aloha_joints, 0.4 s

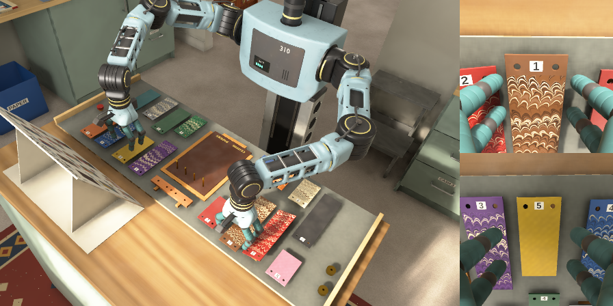R joints 112 29 -124 69 116 -76 121, 581 -212 83, 0 0 -100, 0 -100 0, 63, tips 19 -40 131, 19 40 131, -19 40 131, -19 -40 131. L joints 87 34 -90 64 -92 87 -60, 593 238 31, 0 0 -100, 0 -100 0, 63, tips 19 40 131, 19 -39 131, -19 -39 131, -19 40 131. Torso joints 658. Base. Camera 1044 506 862, -57 -40 -71, -63 78 6
[1.512, 0.591, -1.576, 1.116, -1.599, 1.515, -1.041, 0.57, 0.019, 0.040, 0.131, 0.019, -0.039, 0.131, -0.019, -0.039, 0.131, -0.019, 0.040, 0.131, 1.948, 0.506, -2.158, 1.211, 2.030, -1.334, 2.120, 0.57, 0.019, -0.040, 0.131, 0.019, 0.040, 0.131, -0.019, 0.040, 0.131, -0.019, -0.040, 0.131, 0.658, 0.000, 0.000, 0.000]

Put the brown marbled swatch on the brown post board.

[1.496, 0.588, -1.581, 1.110, -1.605, 1.495, -1.043, 0.57, 0.019, 0.040, 0.131, 0.019, -0.040, 0.131, -0.019, -0.040, 0.131, -0.019, 0.040, 0.131, 1.944, 0.501, -2.156, 1.202, 2.032, -1.337, 2.116, 0.57, 0.019, -0.040, 0.131, 0.019, 0.040, 0.132, -0.019, 0.040, 0.132, -0.019, -0.040, 0.132, 0.657, 0.000, 0.000, 0.000]
